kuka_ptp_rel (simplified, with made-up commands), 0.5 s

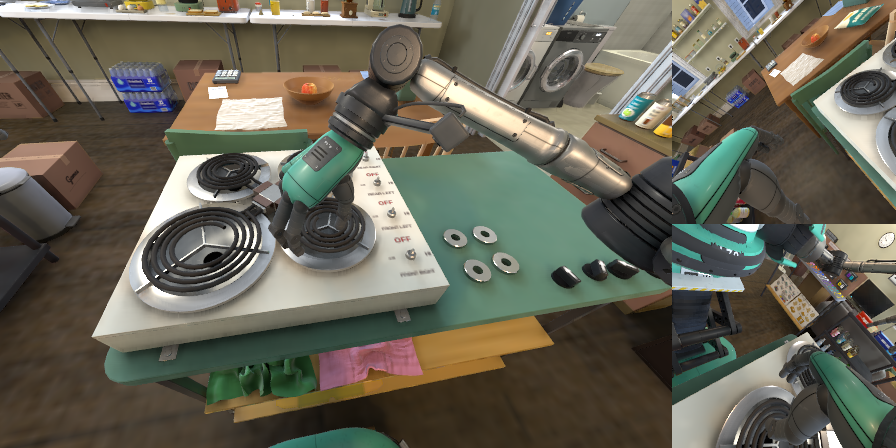R joints 92 42 -66 108 114 -83 -48, 421 -40 928, 1 -1 -100, -42 91 -1, 59, tips 15 10 124, 24 84 125, 6 84 125, -10 40 66, -21 39 60. L joints 89 82 -47 109 81 -84 25, 517 380 1024, 0 0 -100, -100 0 0, 96, tips 15 12 123, 21 -106 124, 4 -106 125, -13 -107 122, -28 -104 102. Torso joints 155. Base. Head -10 33. Camera 192 -15 1193, 67 -14 -73, -17 -98 4

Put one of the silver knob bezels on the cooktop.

R: PTP_REL {A1 -4.34, A2 17.60, A3 3.38, A4 3.68, A5 7.67, A6 -7.77, A7 -18.38}
R: GRIP(59.1)
L: PTP_REL {A1 0.02, A2 -0.07, A3 0.01, A4 -0.07, A5 -0.03, A6 -0.04, A7 -0.02}
